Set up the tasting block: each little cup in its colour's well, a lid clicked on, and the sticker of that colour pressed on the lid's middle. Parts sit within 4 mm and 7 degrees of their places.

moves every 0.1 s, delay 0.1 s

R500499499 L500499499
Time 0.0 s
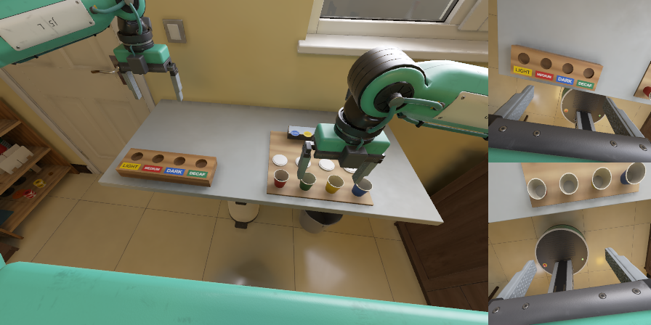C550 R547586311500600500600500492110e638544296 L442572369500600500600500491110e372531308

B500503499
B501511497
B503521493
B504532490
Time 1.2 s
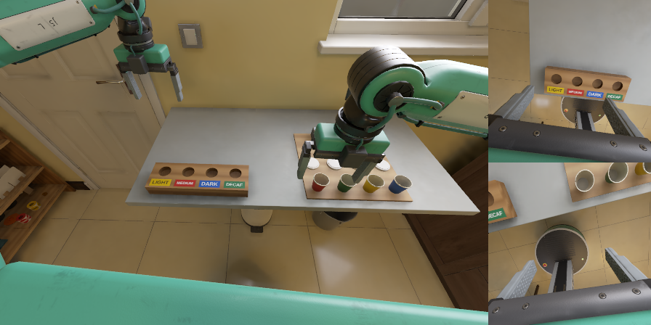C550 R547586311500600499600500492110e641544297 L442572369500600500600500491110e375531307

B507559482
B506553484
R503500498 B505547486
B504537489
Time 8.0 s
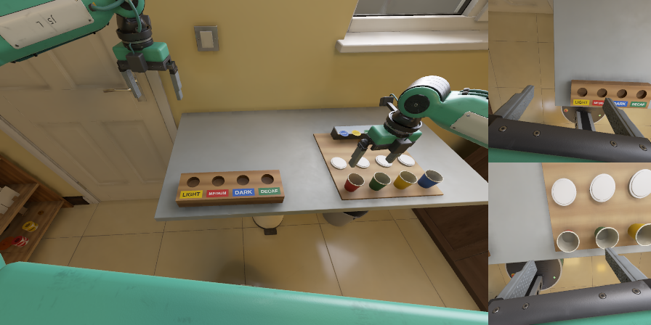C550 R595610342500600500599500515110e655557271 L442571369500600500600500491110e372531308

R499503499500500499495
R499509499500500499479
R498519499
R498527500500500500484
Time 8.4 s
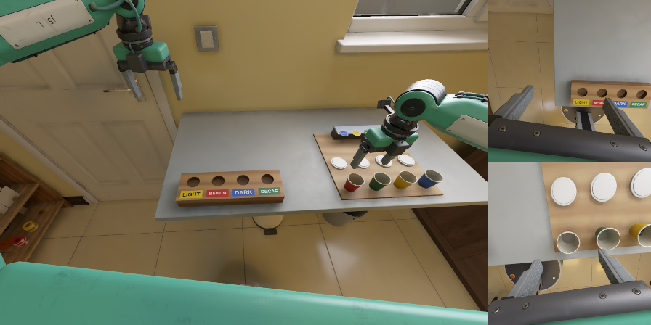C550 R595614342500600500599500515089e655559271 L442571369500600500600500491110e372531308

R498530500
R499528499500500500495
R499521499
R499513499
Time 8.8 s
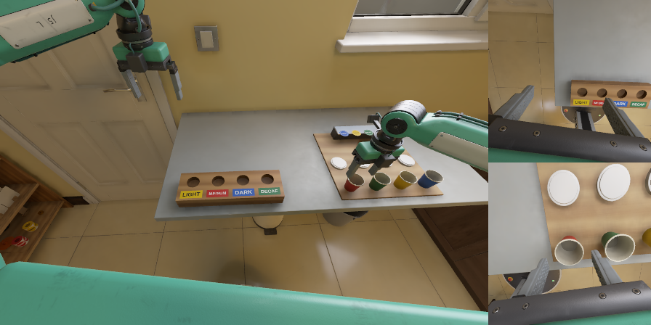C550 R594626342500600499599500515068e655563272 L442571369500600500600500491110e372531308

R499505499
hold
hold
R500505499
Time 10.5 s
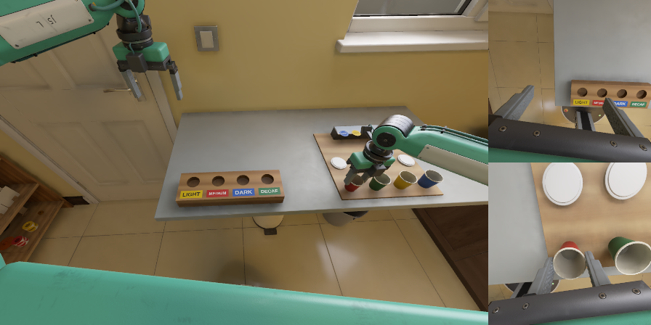C550 R594634342500600499599500515047e654566272 L442571369500600500600500491110e372531308

R496486500 L487499497
R482481499 L475499494
R467480499 L464499493
R454482500 L455499492
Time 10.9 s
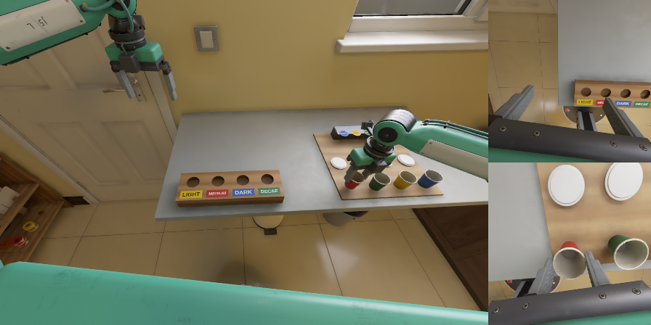C550 R591630342500600500599500515047e653564274 L436571368500600500600500491110e368532305

R448486500e478499536 L451499491
R446491500e475499538 L450499490
R445493500e473500538 L451499490
R446494499e469501538 L455498491
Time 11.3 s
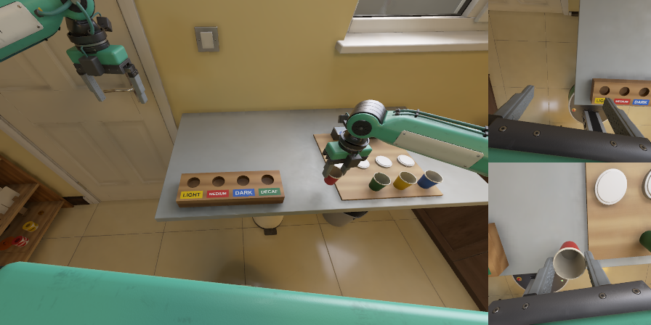C550 R570624342501600500599500515047e645564288 L416571365500600500600500491110e358537294

R446494500 L461497493
R447496500 L473499494
R446496500 L485499496
R447496500 L494499498
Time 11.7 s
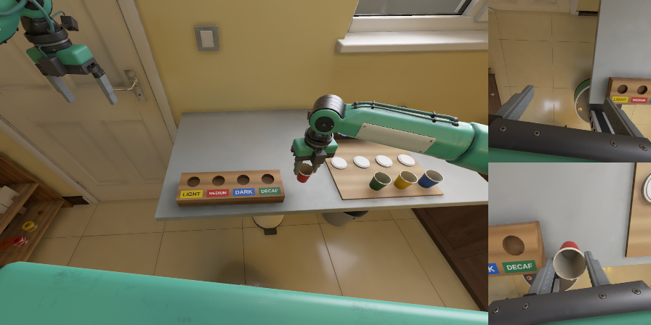C550 R546621342501600500599499515047e631564304 L399570362501600500600500491110e353540285

R446496499e457499530
R446495499 L501499498
R447495499
R447496499
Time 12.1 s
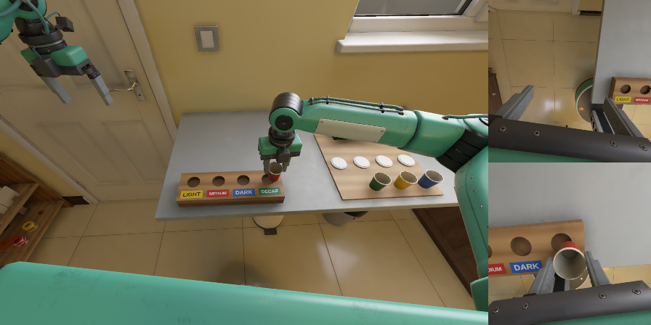C550 R519620342501600499599499515047e606564320 L397571361500600500600500491110e352541283

R448496500
R447496500e450499516
R448497499e451497513
R450498499
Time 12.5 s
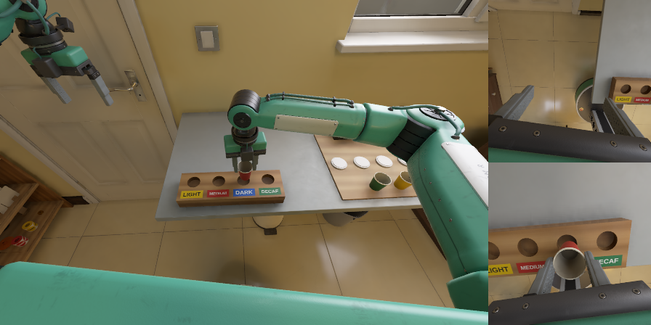C550 R499619342501600499599499515047e590565325 L397571361500600500600500491110e352541283

R458500499
R470501499
R484503499
R494501499
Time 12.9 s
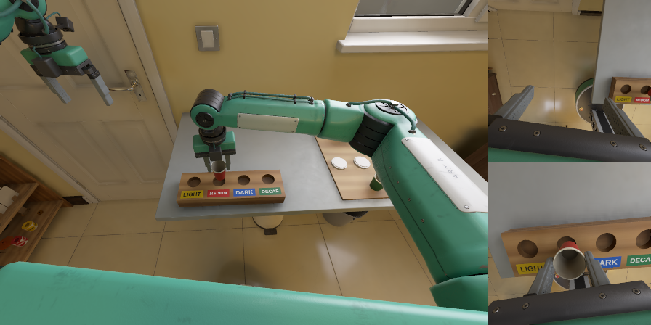C550 R479619342501600500599499515047e571565328 L397571361500600500600500491110e353541284

R499500499
hold
hold
hold
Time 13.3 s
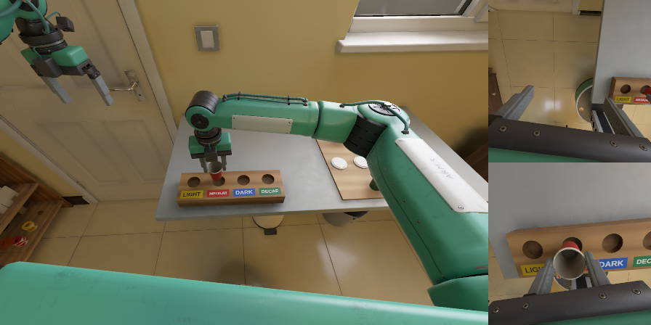C550 R478619342501600500599499515047e570565328 L397571361500600500600500491110e352541284

R502499499500501500500
L502498498
R501499499 L502497498
hold
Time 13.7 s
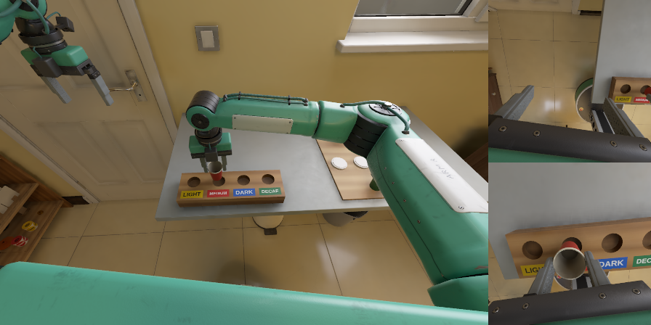C550 R478619342501600500599499514047e570565328 L398571361500600500600500491110e352541284

hold
hold
R502504498
R503510498
R503515498
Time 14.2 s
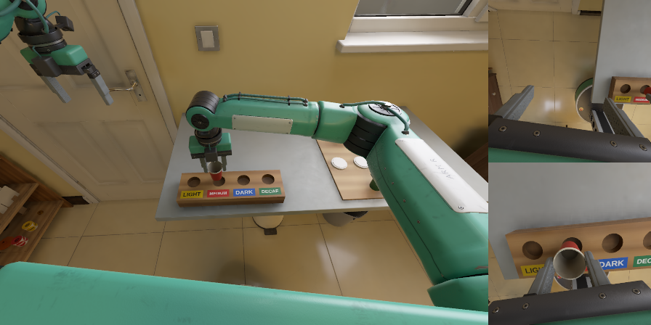C550 R478620342501600500599499514047e570565328 L398570361500600500600500491110e353541284

R503518498
R502516499
R501512499
R501506499
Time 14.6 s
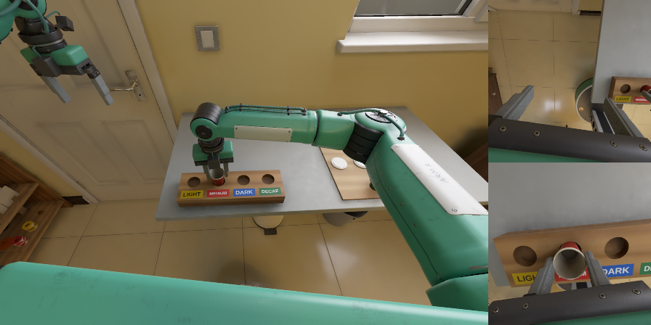C550 R479628342501600500599499514047e571570328 L398570361500600500600500491110e352541284

R501502499500500500515
hold
hold
hold
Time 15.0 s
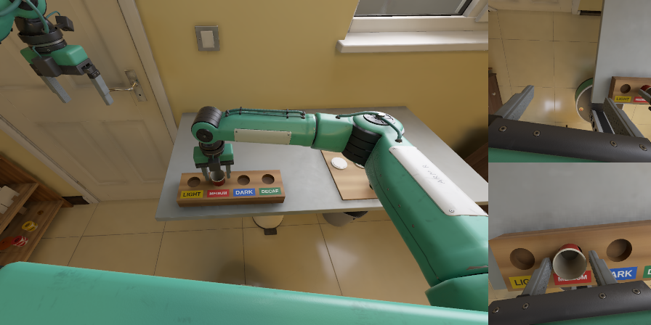C550 R479630342501600499599499514062e571571328 L398570361500600500600500491110e353541284

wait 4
R502499498
Re501498500
hold
hold
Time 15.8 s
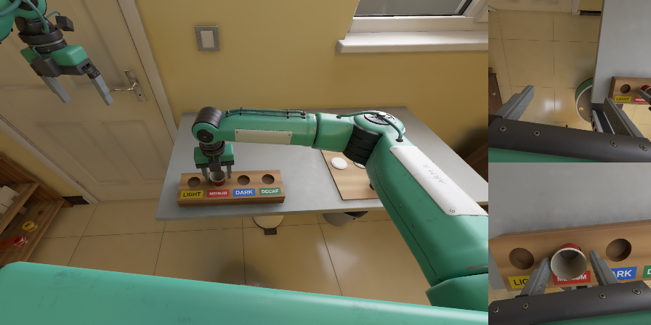C550 R479630342501600499599499514062e571571328 L398570361500600500600500491110e352541284

hold
R501493499
R501485499
R504473499
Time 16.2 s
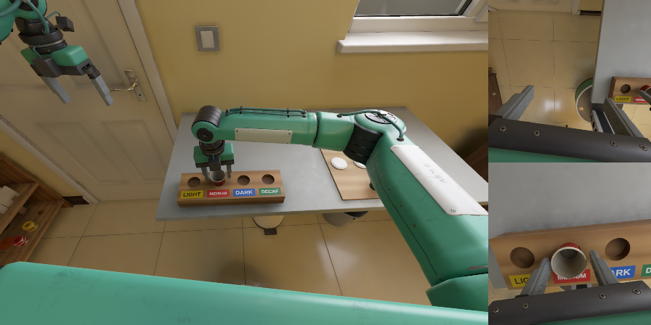C550 R479628342501600499599499514062e571570328 L398571361500600500600500491110e352541283

R509465498
R525471499e523484499
R542482499e538488496
R551493499 Le501497501
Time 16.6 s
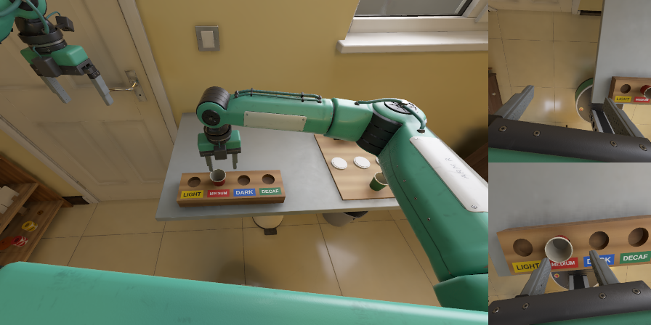C550 R487616342501600500599499514062e577563328 L398570361500600500600500491110e353540284

R552501499
R553504499
R553505499500499500503
R552504499
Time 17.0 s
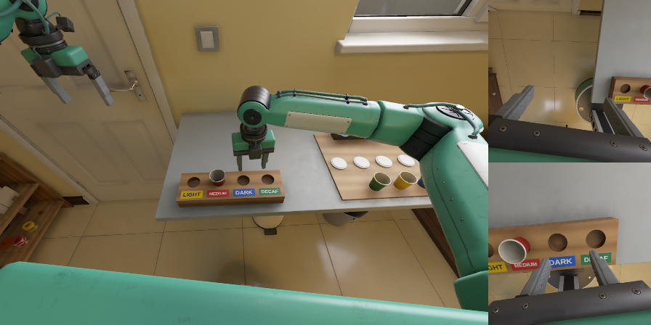C550 R510617342500600500599500515062e598563323 L397571361500600500600500491110e352540283

R553504499
R553503499
R552503499
R553504499e539497472
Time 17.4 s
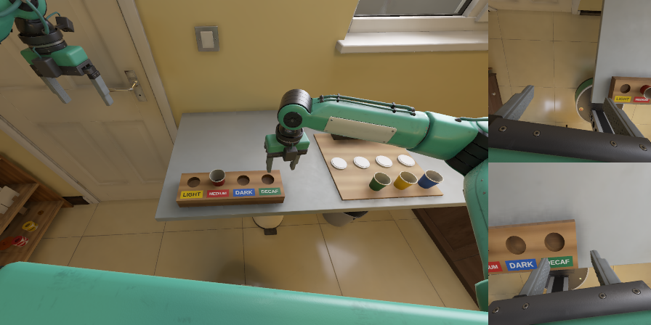C550 R533618342500600500599500515065e618564313 L397571361500600500600500491110e352540283

R552504499
R554504500
R553504499
R554504499
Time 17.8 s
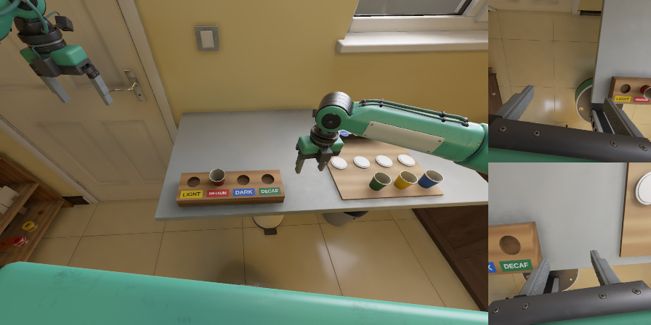C550 R555620343500600500599500515065e635563300 L397570361500600500600500491110e352540283

R553504499
R552503499e523497468
R553503499e522495467
R553504499e520497467
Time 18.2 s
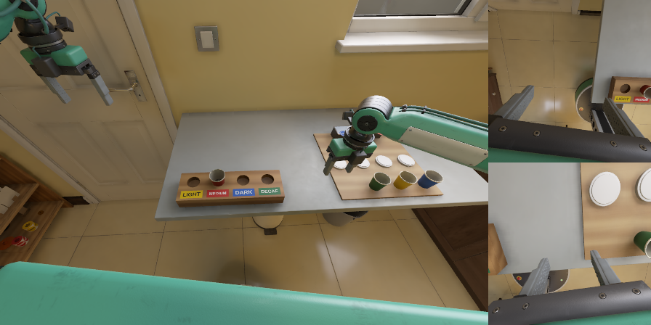C550 R578622343500600499599500515065e648564284 L397571361500600500600500491110e352540283

R553504499500500499503e517499469
R553504499e514497472
R552504499
R547505499
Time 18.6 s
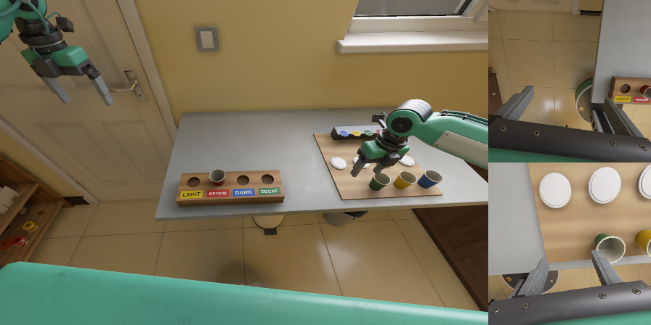C550 R601624344500600499599500515068e656562270 L397570361500600500600500491110e352540284

R541505499
R528507499
R515507499
R506504500
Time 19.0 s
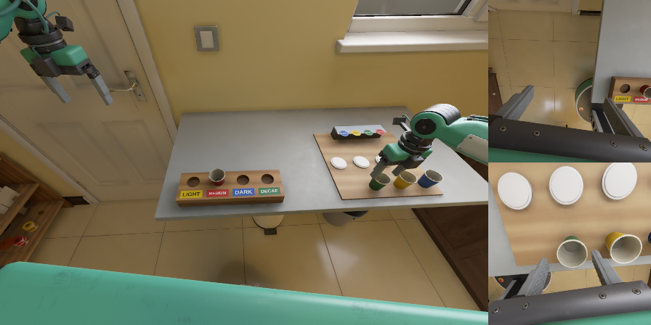C550 R616627344500600499599500515068e659562262 L397570362500600500600500491110e352540284

hold
hold
hold
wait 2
R498500499
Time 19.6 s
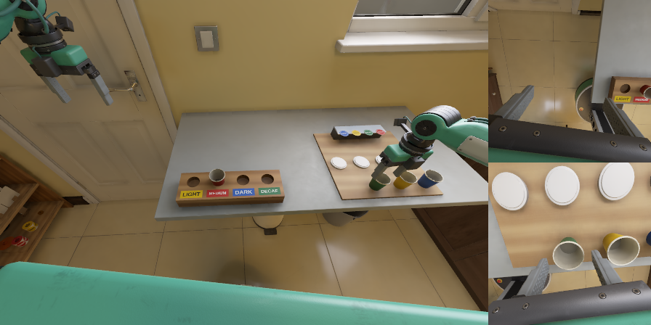C550 R617628344501600499599500515068e659562261 L397570362500600500600500491110e352540284

hold
hold
hold
R500505499
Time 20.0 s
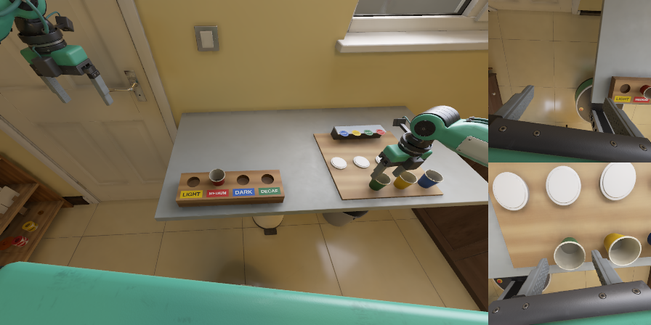C550 R617628344501600499599500515068e659562262 L397570362500600500600500491110e352540284

R500511499
R500514499
R500512500
R500507499
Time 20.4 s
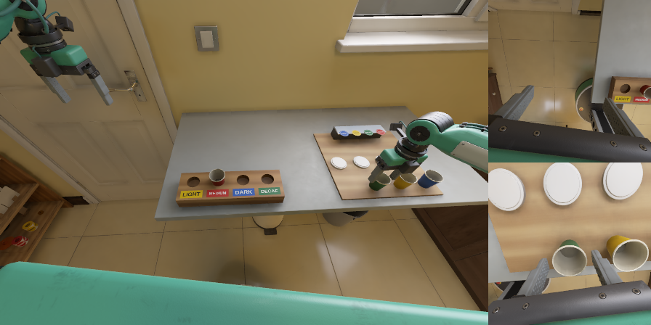C550 R617633344500600499599500515068e659564262 L397570362500600500600500491110e352540284

hold
hold
hold
R500499500501500500477
hold
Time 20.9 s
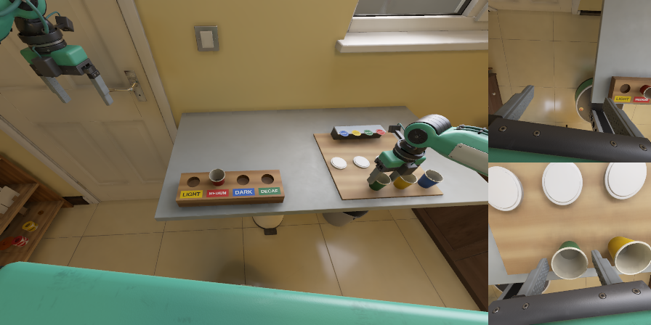C550 R617634344500600499599500515068e659564262 L397570362500600500600500491110e352540284

hold
hold
R499496499
R497491499
